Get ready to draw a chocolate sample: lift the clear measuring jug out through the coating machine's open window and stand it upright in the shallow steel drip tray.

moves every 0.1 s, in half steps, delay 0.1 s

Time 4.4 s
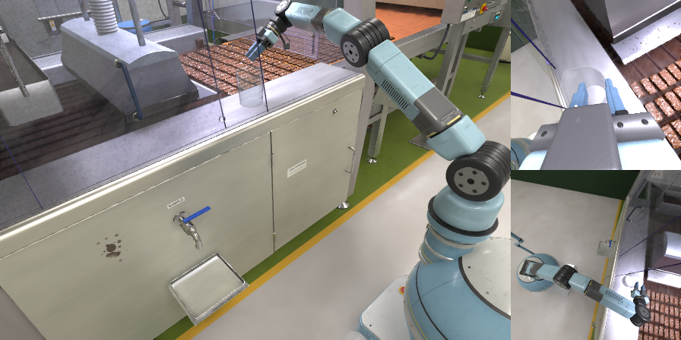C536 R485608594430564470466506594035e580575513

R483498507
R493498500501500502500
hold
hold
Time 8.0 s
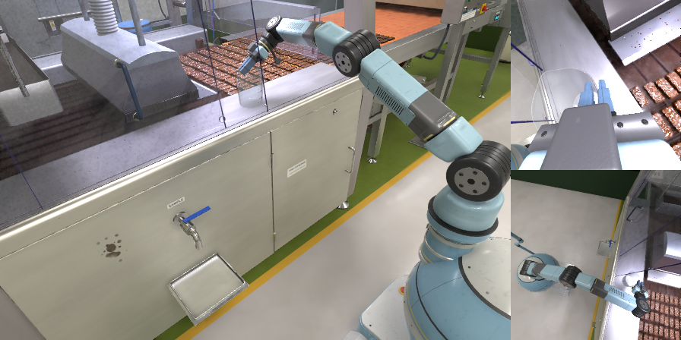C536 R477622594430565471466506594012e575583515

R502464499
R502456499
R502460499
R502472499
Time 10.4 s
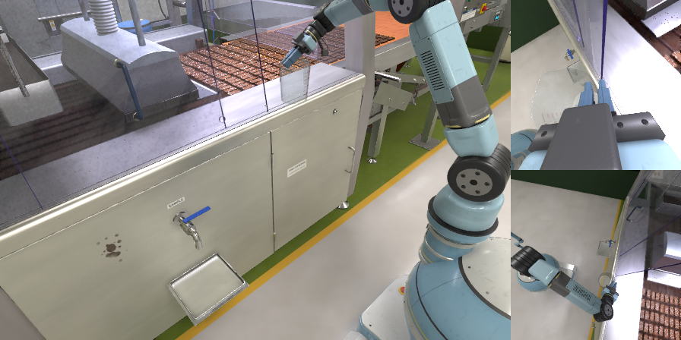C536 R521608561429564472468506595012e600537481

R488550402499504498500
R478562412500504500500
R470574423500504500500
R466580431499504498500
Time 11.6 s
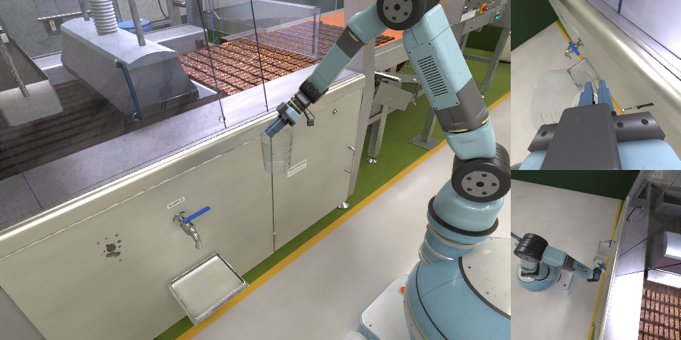C536 R501659518426564479477506597012e589538468

R460594455500506500500
R457592455500506500500
R457592455499506498500
R457592455499504498500
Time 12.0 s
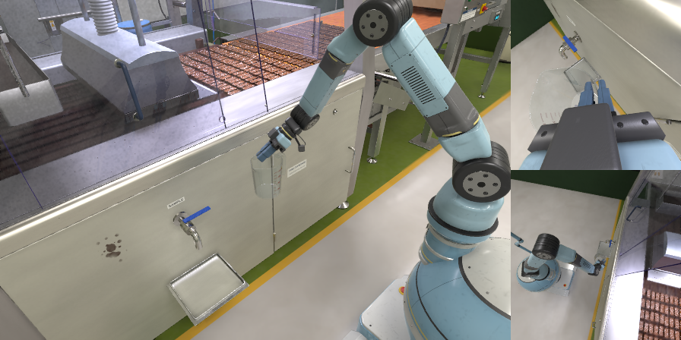C536 R491679508425564482481506598012e576547471

R456592458500504500500
R455592456500506500500e426570490
R456592458500506500500
R455592456500504500500
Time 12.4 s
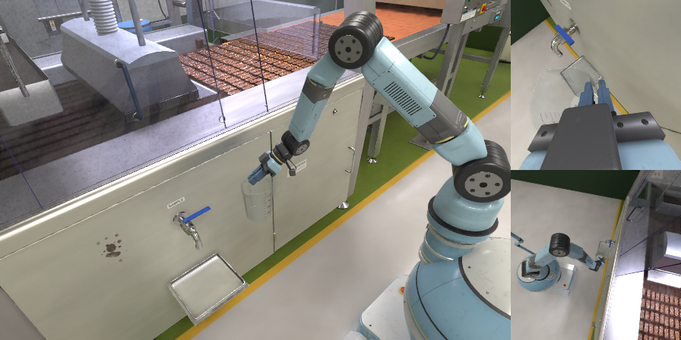C536 R482700499425564485485506599012e561561471

R454592457498504501500
R452590456498504501500
R452590456500504500500
R453588453500504500500
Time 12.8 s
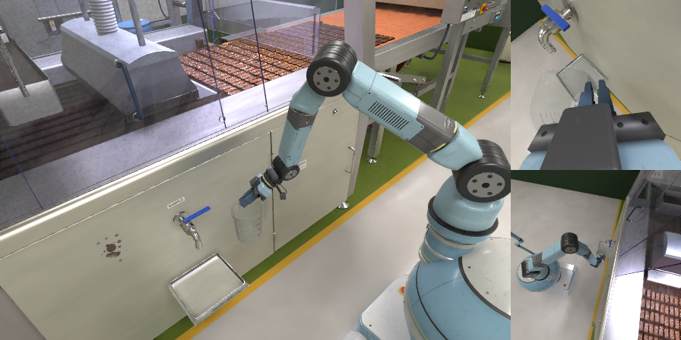C536 R472720490424564487488506599012e546577467

R449586451500504500500
R446582450500504500500e445588442
R439576448e449586434
R432568445500502500500e460580445
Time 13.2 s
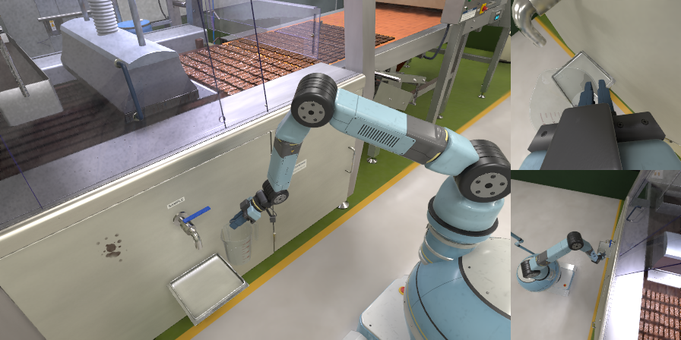C536 R461739480424564489491506599012e534595458

R423556450e470572463
R416544450e476564471
R418532459e482556479
R425522466e487548485
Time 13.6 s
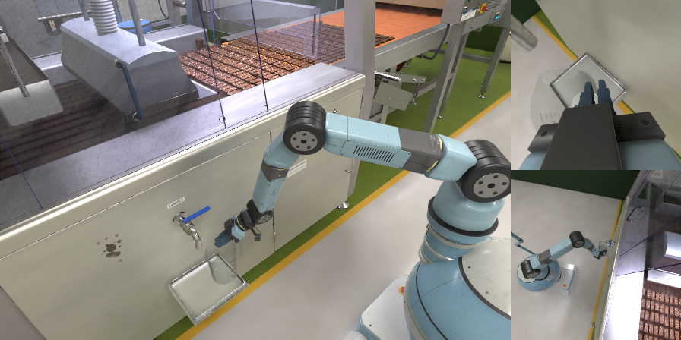C536 R444751469424564490491506599012e527611449

R438514476e491538492
R451510481e494532495
R467504489e496522498
R481502491e497514500
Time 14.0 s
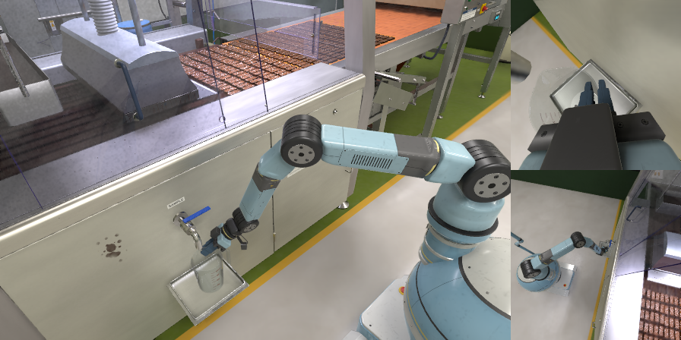C536 R432756464424564490491506599012e525620446

R492498496
hold
hold
hold
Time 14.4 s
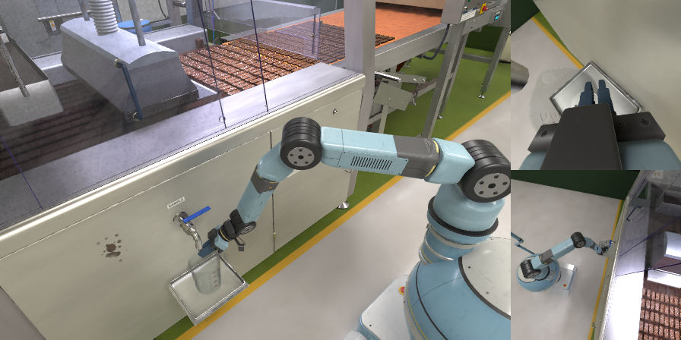C536 R430756464424564490491506599012e524622446

R500500500
R500504500
R502508499
R502508499
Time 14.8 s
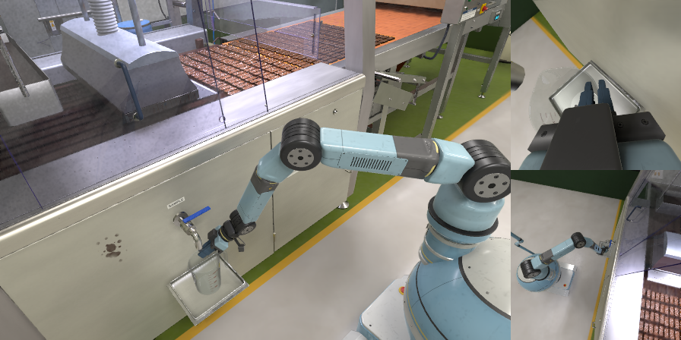C536 R430757464424564490491506599012e524623446

R502508499
R502508499
R502508499
R500506500
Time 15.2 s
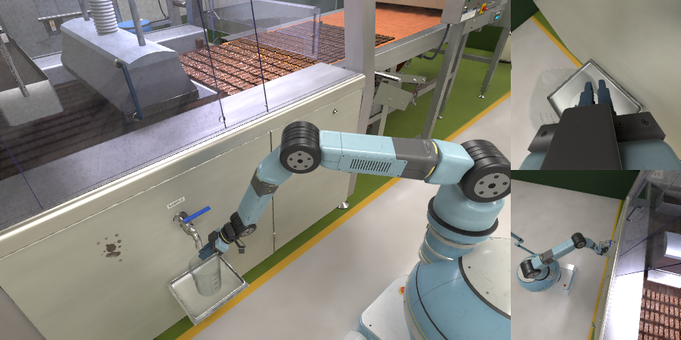C536 R430760464424564490491506599012e524625446

R500506500
R500496500
hold
hold
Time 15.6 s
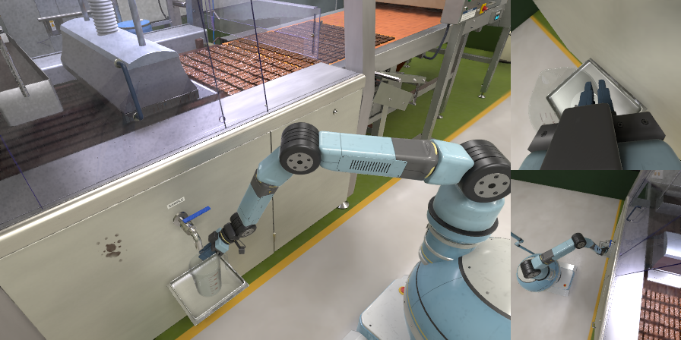C536 R430760464424564490491506599012e524626446

hold
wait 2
R502496499500500500530
hold
hold
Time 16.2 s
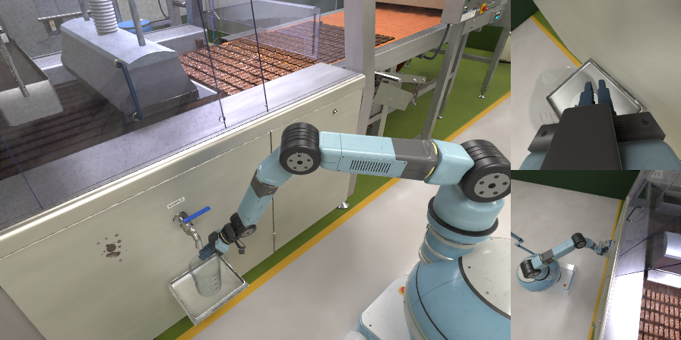C536 R430760464424564490491506599012e524626445

R500498500
hold
hold
hold
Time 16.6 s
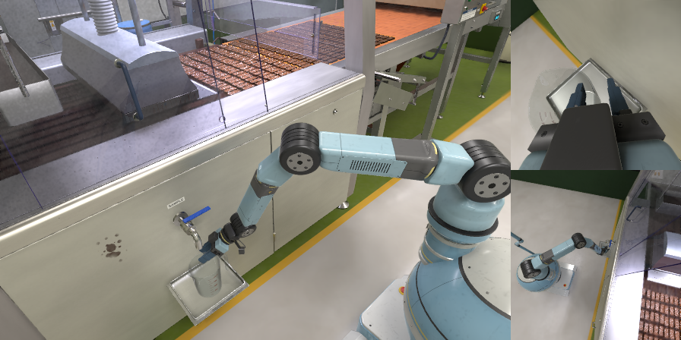C536 R430761464424564490491506599042e524626445

R504490499
R510478500
R523460501
R540442500
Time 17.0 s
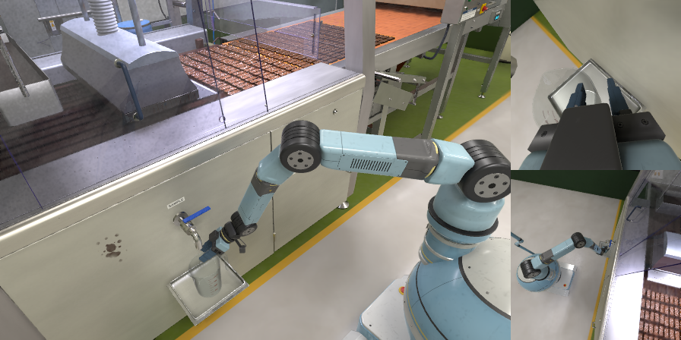C536 R432758464424564489491506599042e524624445

R556430496e513422468
R569428489500500500540e516420454
R570438483500500500540e518430460
R561450488500500500540
